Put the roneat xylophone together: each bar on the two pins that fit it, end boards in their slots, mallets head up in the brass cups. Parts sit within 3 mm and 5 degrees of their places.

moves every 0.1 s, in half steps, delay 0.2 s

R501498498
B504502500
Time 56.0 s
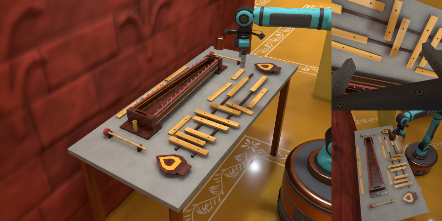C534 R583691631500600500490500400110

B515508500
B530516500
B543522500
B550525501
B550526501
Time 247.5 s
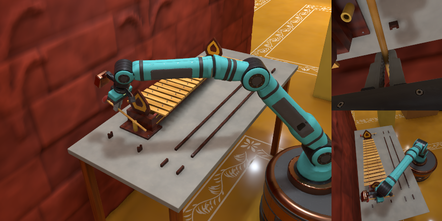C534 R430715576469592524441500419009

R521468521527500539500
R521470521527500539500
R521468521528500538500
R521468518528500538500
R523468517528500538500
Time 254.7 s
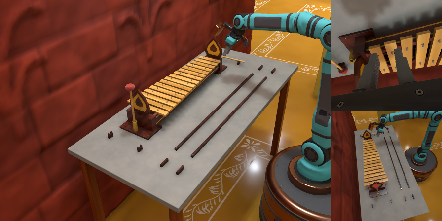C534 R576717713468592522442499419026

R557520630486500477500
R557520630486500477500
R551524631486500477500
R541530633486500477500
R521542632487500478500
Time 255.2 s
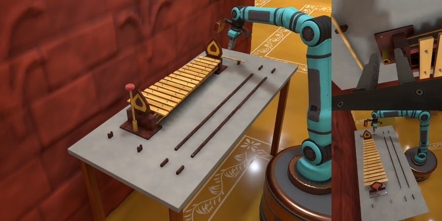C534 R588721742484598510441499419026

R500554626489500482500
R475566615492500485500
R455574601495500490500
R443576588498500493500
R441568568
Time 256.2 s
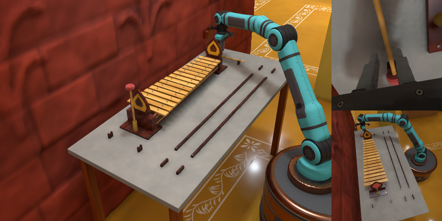C534 R579745783500600500441500419026

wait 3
R501496496
R502496494
hold
R501496496
hold
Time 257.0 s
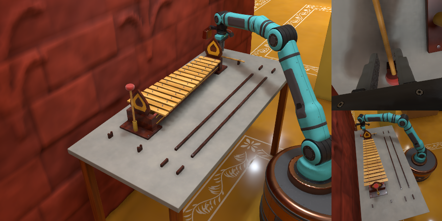C534 R579745782500600500442500419026

hold
R500520500
R498542499
R498556499
R498546499
R501526498
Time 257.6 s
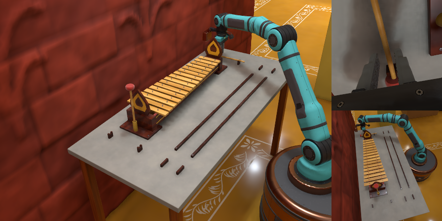C534 R578750782500600500442500419026

hold
hold
hold
R501496498502500501474
hold
hold
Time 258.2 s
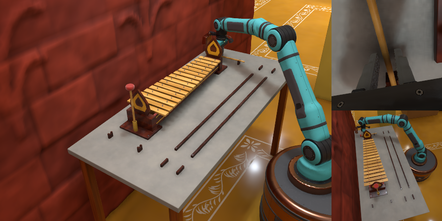C534 R578755782500600500442500419026

hold
R501478498
R501446498
R501408496503500503500
R498380493506500508500
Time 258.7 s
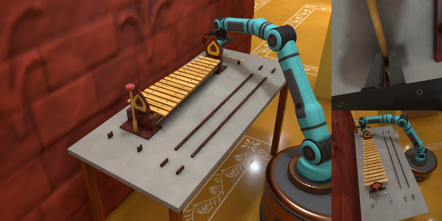C534 R578754782500600500442500419009

R496370489511500515500
R493368484516500524500
R491380479522500532500
R491398477527500536500
R490422475528500538500
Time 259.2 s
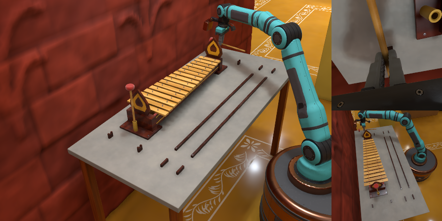C534 R577729781490599507442500419009

R488438477528500538500
R487450475527500539500
R490458475529500540500
R491464474529500540500
R491466474529500540500
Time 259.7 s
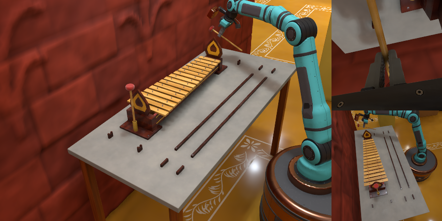C534 R574713776463589527442500419009

R491468474527500539500
R491468474528500538500
R491468474528500538500
R491468474528500538500
R492468472527500539500
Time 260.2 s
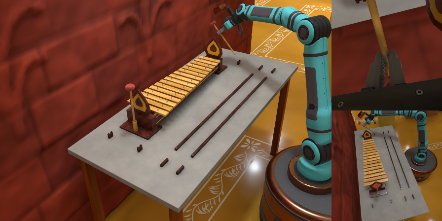C534 R572707770439566544442500419009

R492466472527500539500
R495466472527500539500
R495468472528502538500
R497470473527500536500
R495472472528500538500
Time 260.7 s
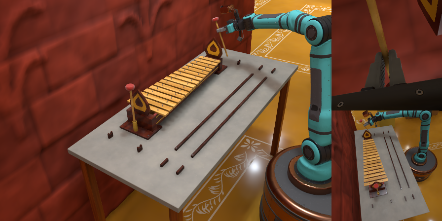C534 R570700765424536554442500419009

R497476473525500535500
R497488476522500532500
R499496483517500523500
R501500490510500513500
R501498496
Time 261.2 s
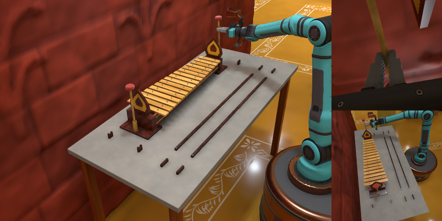C534 R569696759419505559441500419009

hold
hold
R498508499
R496518499
R496532499502500501500
R498540499
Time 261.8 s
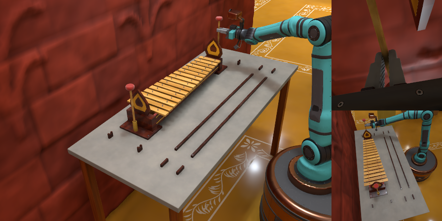C534 R569697759419500559441500419009

R503546500
R503550500
R503550500
R503544500
R503526500
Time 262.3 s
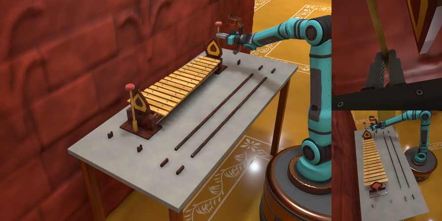C534 R568706759419499559441500419009

hold
hold
hold
R501498498501500498517
hold
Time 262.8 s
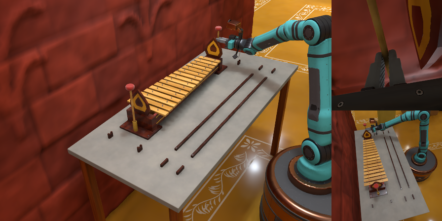C534 R568712759419499559441499419009

hold
hold
R513496488
R533496473
R560496454
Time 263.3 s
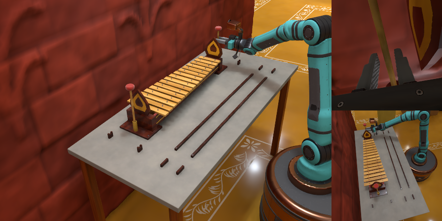C534 R568712759419499559441500419026

R582492441
R593488435500500500540
R594478431500500500540
R593468432500500500540
R590460432500500500540
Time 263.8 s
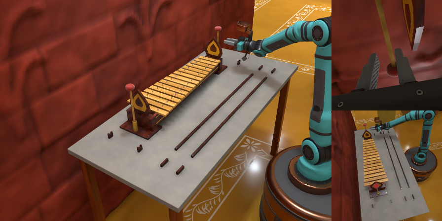C534 R583711749419499559441500419038

R581458440500500500540
R570460449498500499522
R548470465
R527482481
R509492492
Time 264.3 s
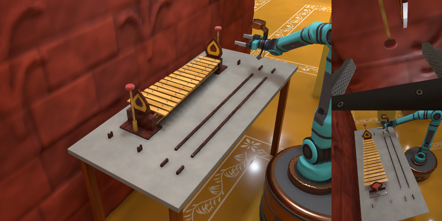C534 R601704736419500559441500419110

hold
hold
hold
hold
hold
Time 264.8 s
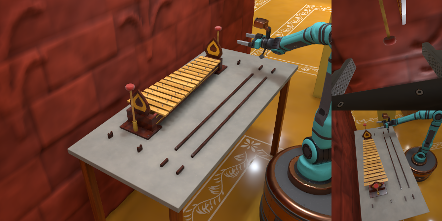C534 R602703734419500559441500419110

hold
hold
hold
hold
hold
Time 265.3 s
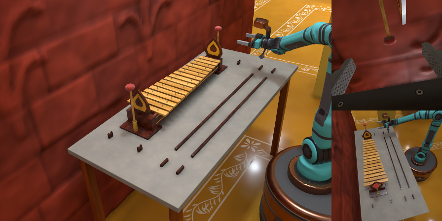C534 R602703734419500559441500419110

done
